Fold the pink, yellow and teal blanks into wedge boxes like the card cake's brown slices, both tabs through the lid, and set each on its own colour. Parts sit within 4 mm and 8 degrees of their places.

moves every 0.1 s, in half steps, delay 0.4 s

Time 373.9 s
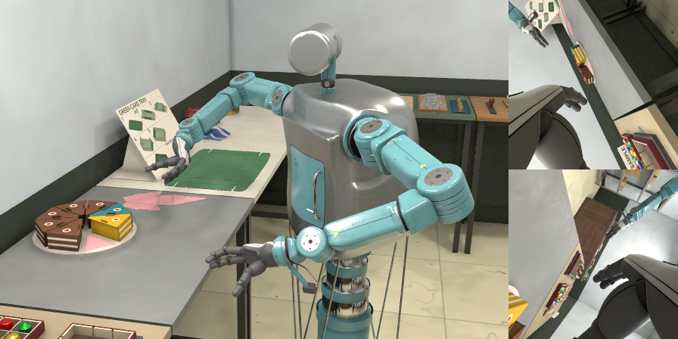C519 R427657703423534446557500418096t515488623i521606624m504606625e492612799 L480668559418541461542498409096t515527614i521379615m504379616e592616547

L521508534539480448500e472508495
Re502500499 L527506552543488449500e469518494
L535498566543496449500e472518495
L542486571542504451500e468516496
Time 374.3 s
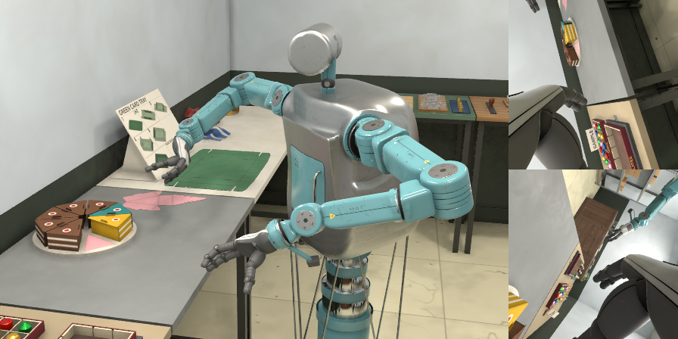C519 R427657703423534446557500418096t515488623i521606624m504606625e492612799 L483666554442565452560495420096t515527614i521379615m504379616e593614547

R500500500 L544476570538508457500e471512498
L542474562532512464500e480514498
L537472549525514472500
L529476536519512479500
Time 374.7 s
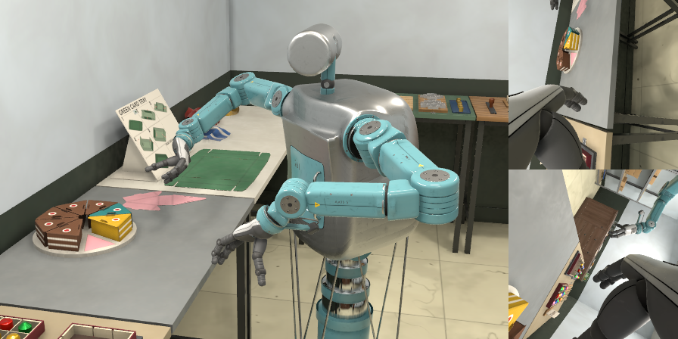C519 R427657703423534446557500418096t515488623i521606624m504606625e492612799 L489668565470591470564496424096t515527614i521379615m504379616e587616546

L518484523511508486500
L508494509
hold
L500500500
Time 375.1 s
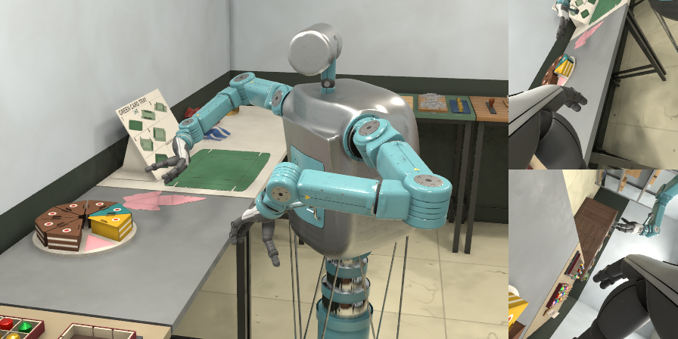C519 R427657703423534446557500418096t515488623i521606624m504606625e492613799 L500662580496600496556499417096t515527614i521379615m504379616e582619545

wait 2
B500499497
B501499491
B502498483
B502497475
B503497467
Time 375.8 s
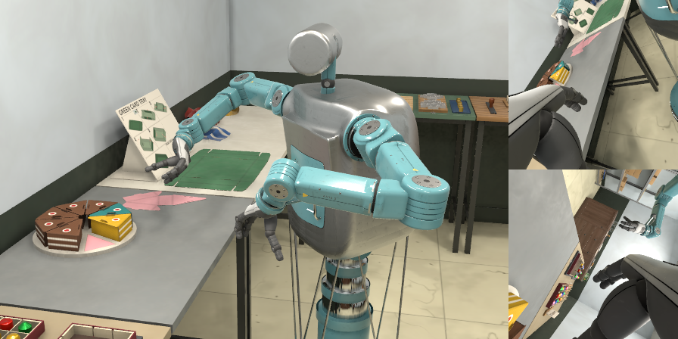C519 R427657703423534446557500418096t515488623i521606624m504606625e492613799 L501661582500600500554500416096t515527614i521379615m504379616e581619545

B504496460
B505495453
B505494446
B505493440
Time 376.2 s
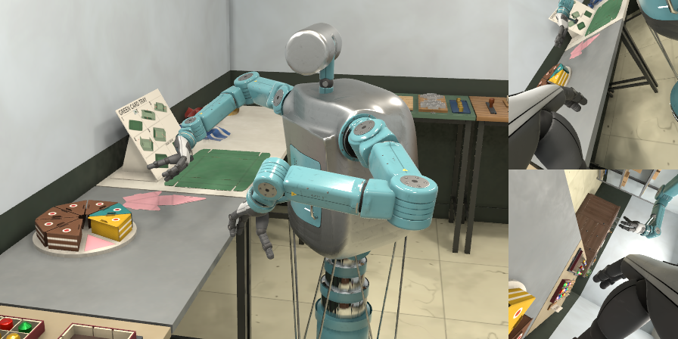C519 R427657708421534449554500416096t515488623i521606624m504606625e497612803 L497661585500600500551500414096t515527614i521379615m504379616e573619545

B506493435
B506493431
B507492427
B507491424
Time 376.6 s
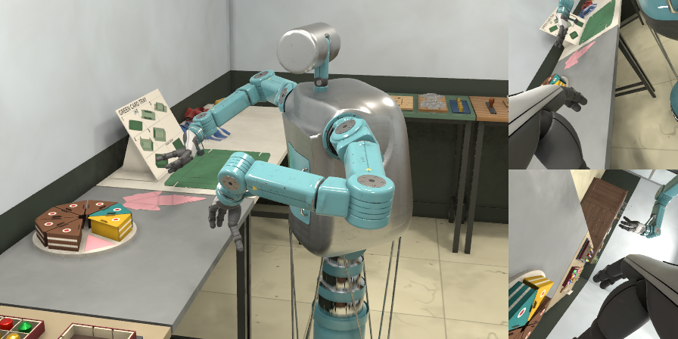C519 R430657731414534462541500409096t515488623i521606624m504606625e512612813 L480661598500600500537500407096t515527614i521379615m504379616e551619547

B507491421
B507491419
B508491418
B508491419
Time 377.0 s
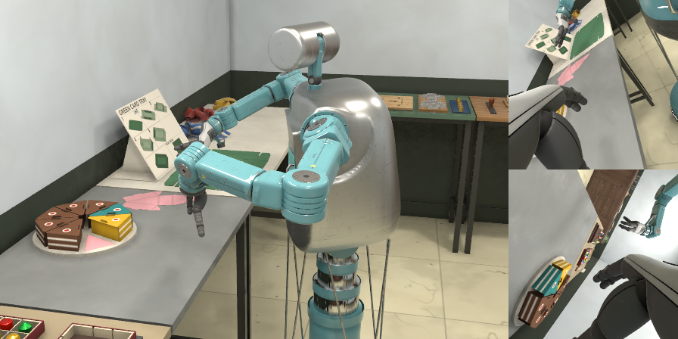C519 R439657761408534481521500402096t515488623i521606624m504606625e537612824 L461661620500600500517500401096t515527614i521379615m504379616e519619556

B507491420
B507492421
B507492423
B507492427
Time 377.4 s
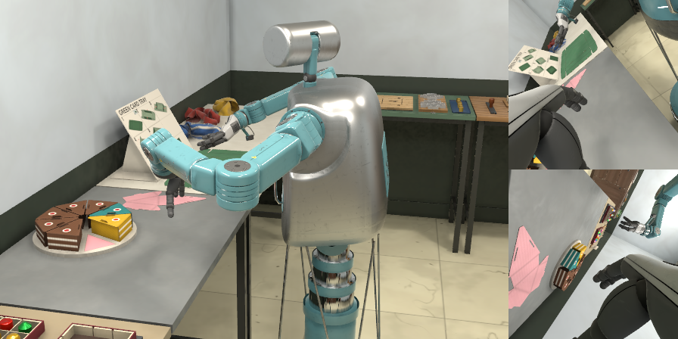C519 R458657793406534504496500400096t515488623i521606624m504606625e568612829 L444661651500600500492500400096t515527614i521379615m504379616e485619574

B506492431
B506493436
B505494441
B505494447
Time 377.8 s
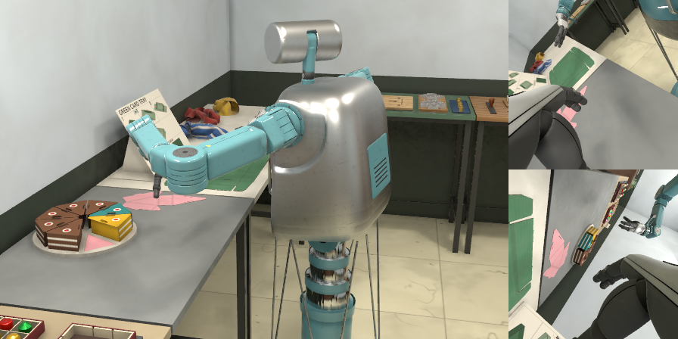C519 R480657816409534524475500403096t515488623i521606624m504606625e599612827 L436661681500600500471500404096t515527614i521379615m504379616e456619600

B505495453
B504496460
B503497467
B502497475
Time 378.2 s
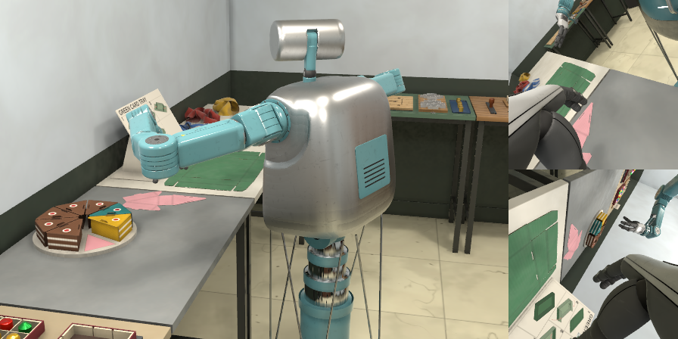C519 R509657834417534544453500412096t515488623i521606624m504606625e623612820 L435661713500600500450499413096t515527614i521379615m504379616e439619625

B502498483
B501499491
hold
hold
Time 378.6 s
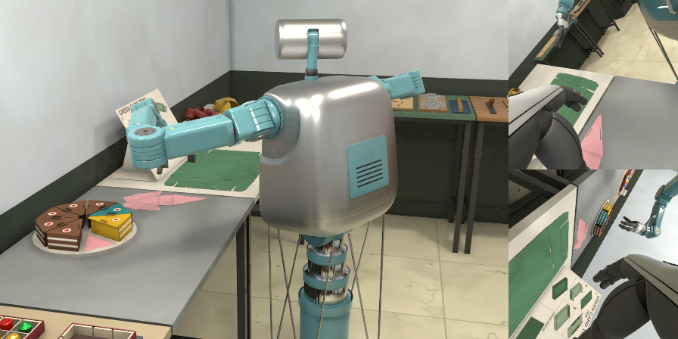C519 R524657841423534553443500418096t515488623i521606624m504606625e638612813 L437661729500600500440499420096t515527614i521379615m504379616e430619643

hold
hold
hold
Lt500499501i500502502m500501501
